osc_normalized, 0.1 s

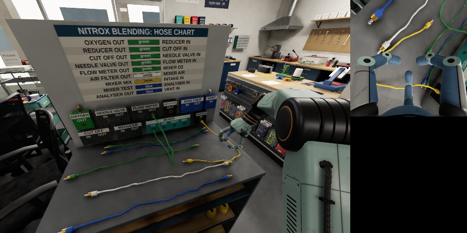R 453 -200 107, 11 51 -86, 94 23 26, 35, tips 0 -26 133, 22 13 133, -22 13 133. Base. Head -17 32. Camera 69 184 562, 81 -25 -53, -30 -95 0

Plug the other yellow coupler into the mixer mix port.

[0.013, 0.133, -0.025, 0.000, 0.000, 0.000, 0.50, 0.000, 0.000, 0.000, 0.000, 0.000, 0.000, 0.000, 0.000, 0.000, 0.000, 0.000, 0.000, 0.000, 0.000]
